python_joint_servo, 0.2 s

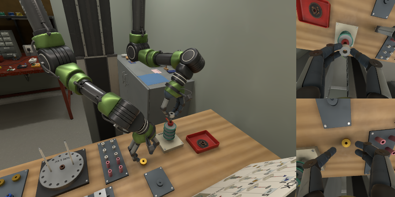R joints -32 12 66 39 -60 107, 456 85 60, 0 0 -100, 0 -100 0, 46, tips 0 -32 145, 12 31 146, -12 31 146. L joints 16 -10 111 41 -106 89, 394 242 182, 0 0 -100, 10 -100 0, 19, tips 0 19 145, 12 -17 146, -12 -18 147. Torso joints 830. Base. Camera 821 -75 561, -78 37 -51, 41 91 3
right.servo_j([-0.560, 0.211, 1.145, 0.679, -1.051, 1.869])
right.gripper.move(0.046)
right.move_thumb(0.000, -0.032, 0.145)
right.move_index(0.012, 0.031, 0.146)
right.move_middle(-0.012, 0.031, 0.146)
left.servo_j([0.284, -0.167, 1.934, 0.709, -1.842, 1.553])
left.gripper.move(0.019)
left.move_thumb(0.000, 0.019, 0.145)
left.move_index(0.012, -0.017, 0.146)
left.move_middle(-0.012, -0.018, 0.147)
torso.move(0.830)
base.move(0.000, 0.000, 0.000)

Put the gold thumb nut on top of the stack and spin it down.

right.gripper.move(0.045)
right.move_thumb(0.000, -0.030, 0.145)
right.move_index(0.012, 0.029, 0.146)
right.move_middle(-0.012, 0.029, 0.146)
left.servo_j([0.287, -0.168, 1.926, 0.711, -1.835, 1.544])
left.gripper.move(0.005)
left.move_thumb(0.000, 0.013, 0.143)
left.move_index(0.012, -0.013, 0.145)
left.move_middle(-0.012, -0.012, 0.145)
